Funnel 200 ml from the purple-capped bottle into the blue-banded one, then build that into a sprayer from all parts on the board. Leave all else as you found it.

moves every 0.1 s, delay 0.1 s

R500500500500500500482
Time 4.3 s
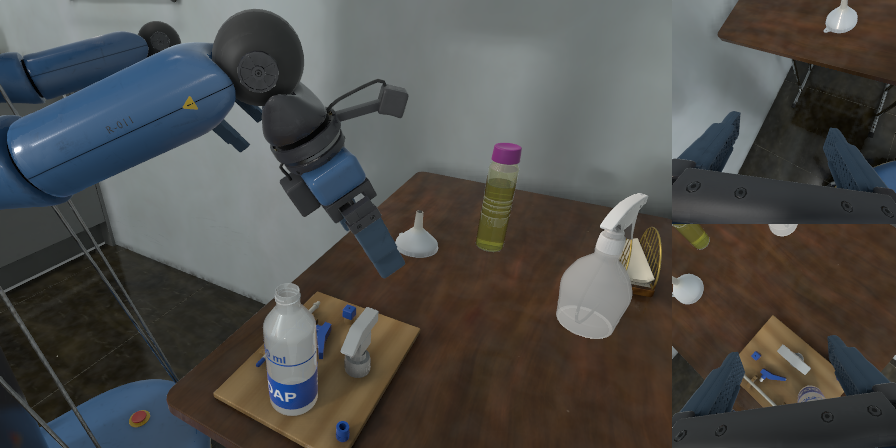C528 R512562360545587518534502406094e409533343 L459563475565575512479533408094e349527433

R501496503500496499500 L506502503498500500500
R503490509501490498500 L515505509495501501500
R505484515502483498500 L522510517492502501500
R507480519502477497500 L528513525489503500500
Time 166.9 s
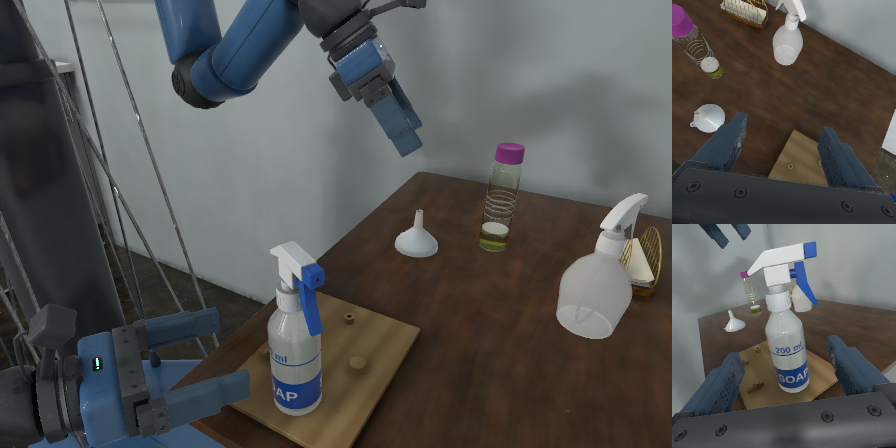C528 R475579337587509548549499413094e382533363 L527541391556582491484500401080e445531446

hold
hold
hold
hold
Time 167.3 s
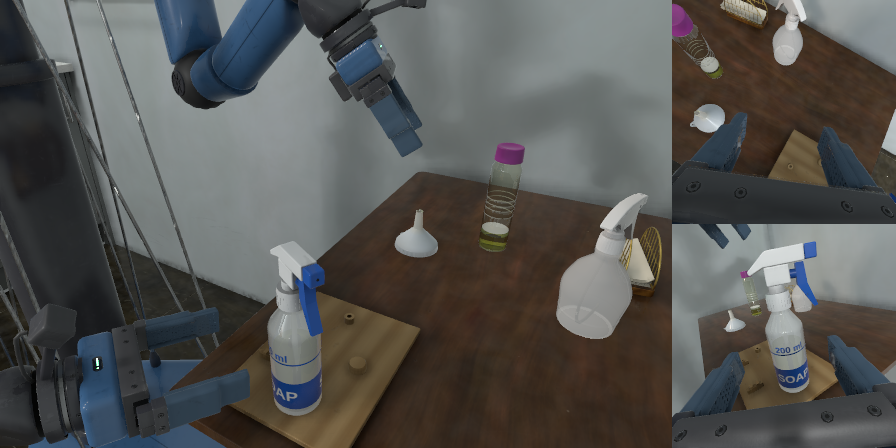C528 R475579337587509548549499413094e382533363 L527541391556582491484500401080e445531446

hold
hold
hold
hold
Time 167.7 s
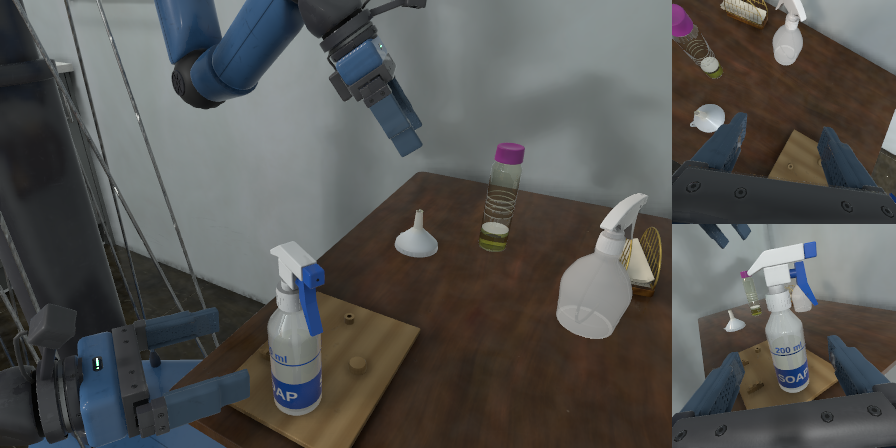C528 R475579337587509548549499413094e382533363 L527541391556582491484500401080e445531446

hold
hold
hold
hold
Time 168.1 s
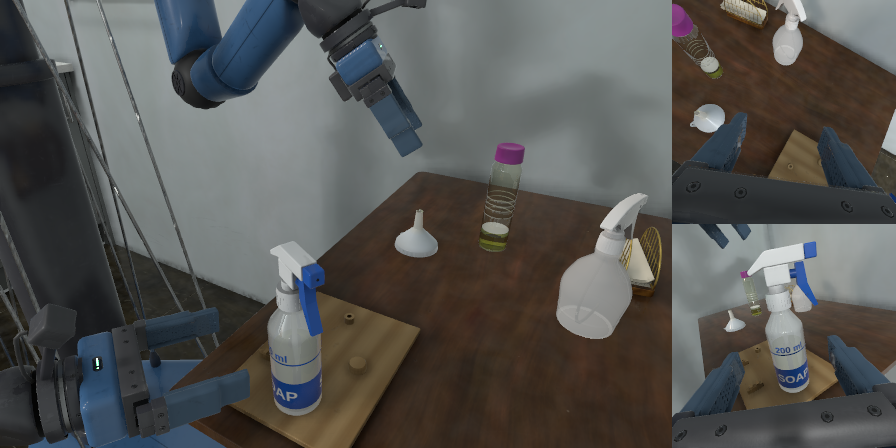C528 R475579337587509548549499413094e382533363 L527541391556582491484500401080e445531446

hold
hold
hold
hold
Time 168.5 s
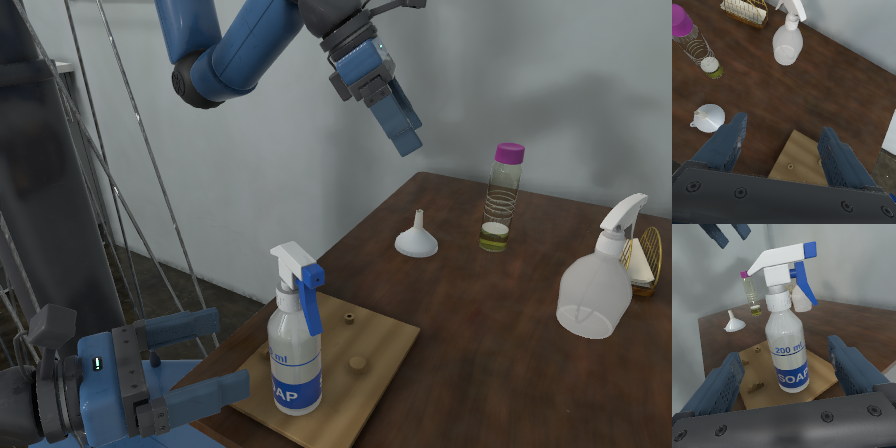C528 R475579337587509548549499413094e382533363 L527541391556582491484500401080e445531446

hold
hold
hold
hold
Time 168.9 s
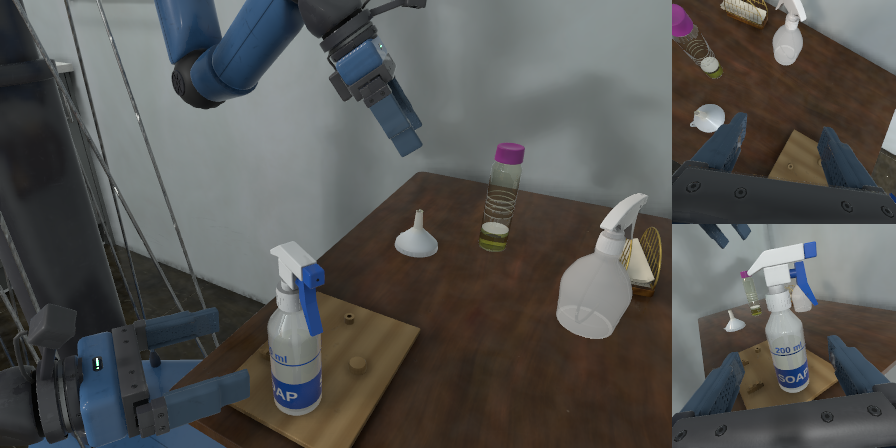C528 R475579337587509548549499413094e382533363 L527541391556582491484500401080e445531446

hold
